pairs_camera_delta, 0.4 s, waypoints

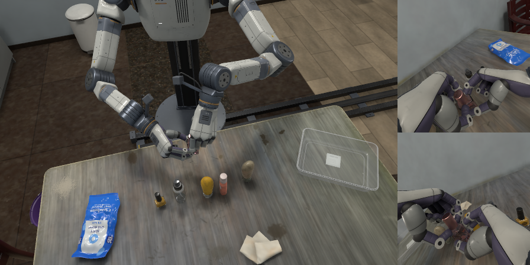R -21 47 898, 93 18 32, 6 79 -61, 15, tips 16 28 124, 23 60 125, 4 58 125, -10 43 56, -22 42 51. L -19 33 880, -20 56 80, 11 -80 59, 8, tips 17 -30 107, 18 -62 108, 6 -43 70, -10 -40 63, -21 -40 56. Base. Camera 888, -6 -60 -80

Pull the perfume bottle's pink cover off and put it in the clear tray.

R: position x=+0 y=+0 z=+0 rotation rx=+0.1 ry=+0.1 rz=+0.2 grip=-15 thumb thumb_x=+2 thumb_y=+30 thumb_z=-12 index index_x=-2 index_y=-12 index_z=-5 middle middle_x=+1 middle_y=-13 middle_z=-6 ring ring_x=+0 ring_y=+0 ring_z=+0 little little_x=+1 little_y=-1 little_z=+0 | L: position x=-1 y=-12 z=-16 rotation rx=+0.0 ry=+0.4 rz=-0.1 grip=-8 thumb thumb_x=+0 thumb_y=-5 thumb_z=-3 index index_x=+1 index_y=+6 index_z=-3 middle middle_x=+0 middle_y=+0 middle_z=-4 ring ring_x=+0 ring_y=+0 ring_z=-4 little little_x=+0 little_y=+0 little_z=-3 | base forward=+0 left=+1 turn_left=+0.0
